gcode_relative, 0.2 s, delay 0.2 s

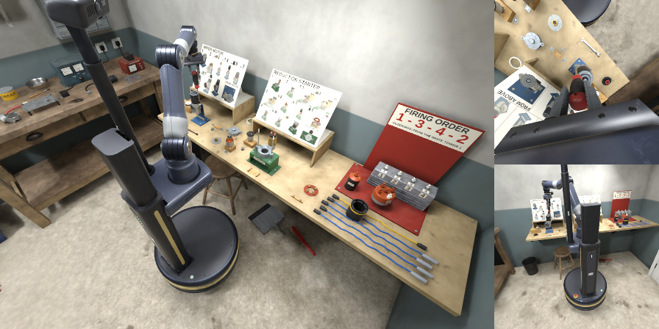R 471 321 1173, -1 2 -100, -86 52 1, 31. Base. Camera -321 -719 1771, 53 44 -73, 63 -77 0

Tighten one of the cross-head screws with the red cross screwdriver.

G91 G1 X0.4 Y-0.2 Z1.9 A0.0 B0.0 C0.0 S22.1
